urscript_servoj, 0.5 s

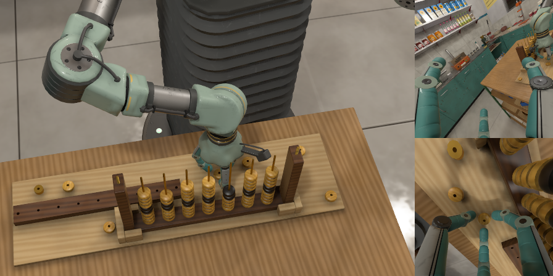R joints 89 37 -112 111 -123 82 -60, 442 -169 853, 0 0 -100, 38 -92 0, 34, tips 0 -25 147, 22 12 146, -22 13 147. L joints 16 35 35 118 -110 95 -149, 463 328 1140, 67 -74 -7, -74 -67 -4, 142, tips 0 82 147, 71 -41 147, -71 -41 147. Torso joints 384. Camera 1042 -401 2013, -50 17 -85, 31 95 0
servoj([1.5588, 0.6457, -1.9537, 1.9459, -2.1447, 1.4362, -1.0434]) # right
rq_move(193) # right
set_thumb([0.000, -0.025, 0.147]) # right
set_index([0.022, 0.012, 0.146]) # right
set_middle([-0.022, 0.013, 0.147]) # right
servoj([0.2711, 0.6137, 0.6079, 2.0675, -1.9142, 1.6528, -2.6076]) # left
rq_move(0) # left
set_thumb([0.000, 0.082, 0.147]) # left
set_index([0.071, -0.041, 0.147]) # left
set_middle([-0.071, -0.041, 0.147]) # left
set_torso([0.384])

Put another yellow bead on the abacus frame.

servoj([1.5368, 0.6415, -1.9595, 1.9352, -2.1612, 1.4203, -1.0349]) # right
rq_move(196) # right
set_thumb([0.000, -0.023, 0.147]) # right
set_index([0.020, 0.011, 0.146]) # right
set_middle([-0.020, 0.012, 0.146]) # right
